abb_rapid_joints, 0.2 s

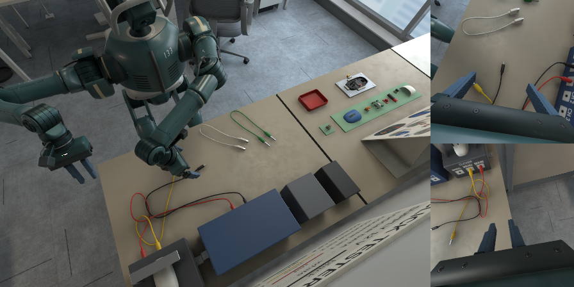R joints 145 77 -122 124 -87 83 45, 416 -331 183, 44 0 -90, 0 -100 -1, 27. L joints 109 -15 -111 53 -68 107 159, 473 -32 110, -7 44 -90, 99 14 -1, 109. Torso joints 263. Base. Camera 807 -84 813, -44 21 -87, 44 90 0
T_ROB_R: MoveAbsJ [144.6,77.4,-121.7,124.2,-87.1,83.4,45.2], vmax, fine, tool0;
T_ROB_R: g_MoveTo 26.6;
T_ROB_L: MoveAbsJ [109.1,-14.6,-110.5,52.8,-68.5,107.0,159.1], vmax, fine, tool0;
T_ROB_L: g_MoveTo 108.6;
Set_torso [262.5];
Set_base [0.0,0.0,0.0];

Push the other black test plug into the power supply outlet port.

T_ROB_L: MoveAbsJ [108.1,-13.3,-111.2,55.3,-69.0,105.4,160.3], vmax, fine, tool0;
T_ROB_L: g_MoveTo 68.6;
Set_base [-0.2,0.0,0.0];
